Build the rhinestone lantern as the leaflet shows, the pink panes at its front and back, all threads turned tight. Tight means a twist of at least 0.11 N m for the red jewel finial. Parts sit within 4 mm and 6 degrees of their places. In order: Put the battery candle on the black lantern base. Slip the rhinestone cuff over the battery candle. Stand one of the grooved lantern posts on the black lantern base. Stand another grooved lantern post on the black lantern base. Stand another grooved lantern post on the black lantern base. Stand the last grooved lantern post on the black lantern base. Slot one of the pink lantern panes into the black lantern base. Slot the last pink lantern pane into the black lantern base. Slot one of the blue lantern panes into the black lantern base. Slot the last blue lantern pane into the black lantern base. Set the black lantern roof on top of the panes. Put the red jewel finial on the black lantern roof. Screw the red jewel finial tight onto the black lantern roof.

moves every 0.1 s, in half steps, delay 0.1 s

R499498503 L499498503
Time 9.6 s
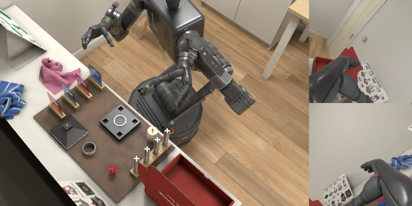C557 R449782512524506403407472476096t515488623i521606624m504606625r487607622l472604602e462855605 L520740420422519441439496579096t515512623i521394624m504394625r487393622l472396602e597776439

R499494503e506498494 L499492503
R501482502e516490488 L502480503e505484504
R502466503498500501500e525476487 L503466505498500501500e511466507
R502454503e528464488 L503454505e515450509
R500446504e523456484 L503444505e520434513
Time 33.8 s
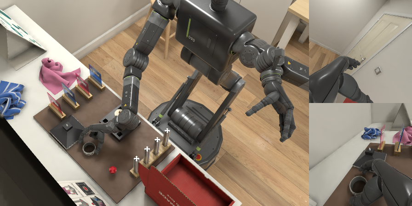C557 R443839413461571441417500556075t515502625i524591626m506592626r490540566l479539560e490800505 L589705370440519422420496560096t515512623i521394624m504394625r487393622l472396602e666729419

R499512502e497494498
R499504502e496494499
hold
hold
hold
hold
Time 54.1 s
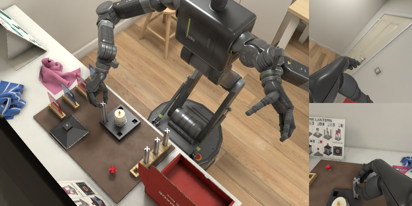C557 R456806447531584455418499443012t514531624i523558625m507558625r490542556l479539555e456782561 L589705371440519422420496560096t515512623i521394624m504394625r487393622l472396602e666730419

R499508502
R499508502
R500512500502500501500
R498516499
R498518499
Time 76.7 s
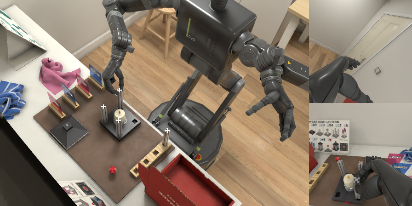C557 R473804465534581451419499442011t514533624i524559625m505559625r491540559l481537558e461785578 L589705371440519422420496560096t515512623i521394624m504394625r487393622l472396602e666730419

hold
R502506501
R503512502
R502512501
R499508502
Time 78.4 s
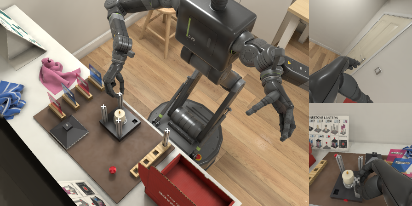C557 R473811465534581452419499441012t514533624i524560626m506559625r491540559l480536559e463787580 L589705371440519422420496560096t515512623i521394624m504394625r487393622l472396602e666730419

R498502499t500499500i500501500m500502500l500501499
Rt500498500i500501500m500502500
Rt500498500i500502500m500503500l501500500
Rt500494500i500506500m500506500r500500502
Rt500490500i500511500m500511500r500500503l500501501
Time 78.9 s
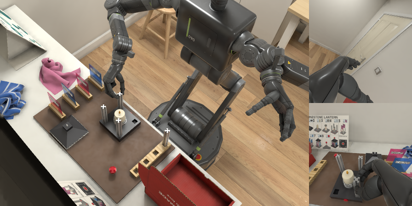C557 R473812465534581452419499441020t514529624i524564626m506563625r491540559l480537558e463787580 L589705371440519422420496560096t515512623i521394624m504394625r487393622l472396602e666730419

Ri500510500m500510500r500500504
Rt501494500r500499503
Rm501503500r499500502l500501500
Rr499500502
Rl500501501
Rr500500502
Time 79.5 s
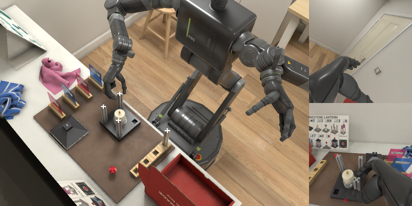C557 R473812465534581452419499441039t515520624i524574626m507574625r490540565l479539560e463787580 L589705371440519422420496560096t515512623i521394624m504394625r487393622l472396602e666730419

hold
R497498500r500500502
R497494500
R500482500
R501468498
R507458493
R517454483500498500500
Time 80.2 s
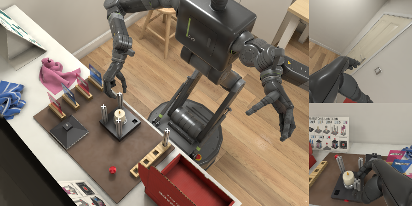C557 R473807465534581452419499441039t515519624i524574626m507574625r490540566l479539560e462786578 L589705371440519422420496560096t515512623i521394624m504394625r487393622l472396602e666730419

R539462466502494501500
R560470447502490501500e491522413
R573480434502488501500
R576486431503488502500
R577492432503488502500
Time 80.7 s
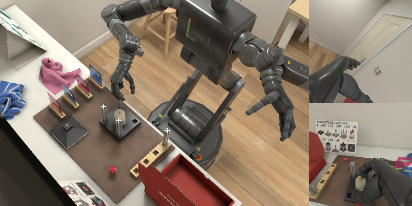C557 R487799453537581455423499436039t515519624i524574626m507574625r490540566l479539560e461792556 L589705371440519422420496560096t515512623i521394624m504394625r487393622l472396602e666730419

R579494431503488502500
R577496432503488502500
R580496432502488501500e527506396
R579500433500492500500e534504404
R578504435500496500500e543506408
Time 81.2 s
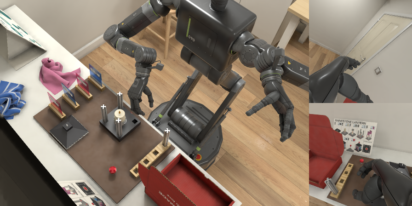C557 R508799435540583462431500428039t515519624i524574626m507574625r490540566l479539560e468795529 L589705370440519422420496560096t515512623i521394624m504394625r487393622l472396602e666730419

R574506437e550506415
R566510444e548504429
R549514459
R532518476
R513512489
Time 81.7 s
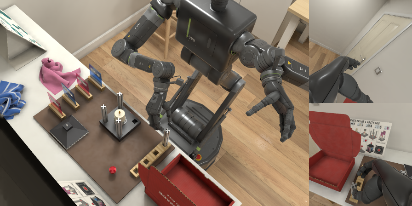C557 R525801421540584462431500427039t515519624i524574626m507574625r490540566l479539560e479797513 L589705370440519422420496560096t515512623i521394624m504394625r487393622l472396602e666729419

hold
hold
hold
hold
R498506503t500505500i500494500m500495500
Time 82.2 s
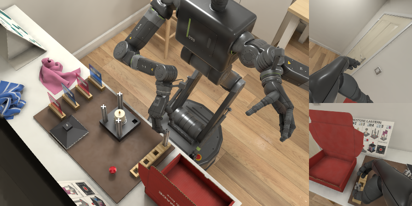C557 R526803420540583462431500427039t515519624i524574626m507574625r490540566l479539560e479797513 L589705371440519422420496560096t515512623i521394624m504394625r487393622l472396602e666729419

R497516505
R495526507i500494499m500495500
R497530505t500504500i500493499m500495500
R498532503i500495500m500495500
R497528500t500504500i500496500m500495500
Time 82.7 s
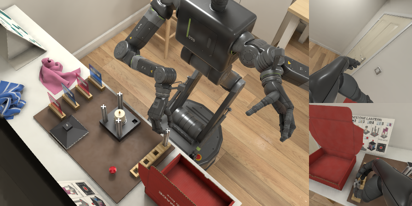C557 R526809421540583462431500427024t515526624i524564625m507566625r490540566l479539560e480800517 L589705371440519422420496560096t515512623i521394624m504394625r487393622l472396602e666729419

R497520500t500504500i500496500m500495500
R497510500500502500500t500504500i500495500m500495500
R499504502t500504500m500495500
Rt500499500i499500500m500495500
Rt500501500i499499500m500499500
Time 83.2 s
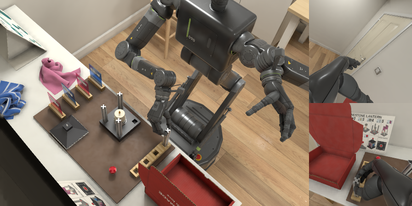C557 R525812421539583462431500428015t516529625i524560626m507559626r490540566l479539560e480802518 L589705371440519422420496560096t515512623i521394624m504394625r487393622l472396602e666729419

Rt500510497i499495498m499497498r500501499l500500499
Rt501519494i499491497m499494496r500500497l500500497
Rt501517495
Ri498491497r500500497l501500497
Rm500493497r500500497l501501497
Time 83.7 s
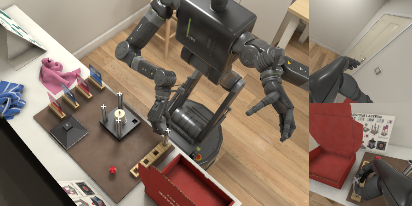C557 R525812421539583462431500428012t515532624i524559625m506558625r490540563l479539557e480802518 L589705371440519422420496560096t515512623i521394624m504394625r487393622l472396602e666729419

Rr500500497
Rl502499501
Rt502516495l501499502
Rl501499502
Rl501499502
hold
Rl501499501
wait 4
R499482502
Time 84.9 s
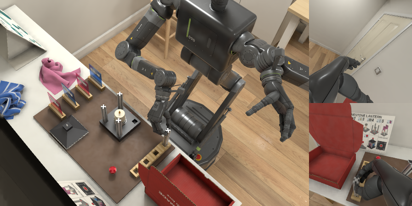C557 R525812421539584462431500428012t515532624i524559625m506558625r490540561l480537557e480802518 L589705371440519422420496560096t515512623i521394624m504394625r487393622l472396602e666729419

R499464502e493482483
R497448500
R491444506
R471450524
R448460542
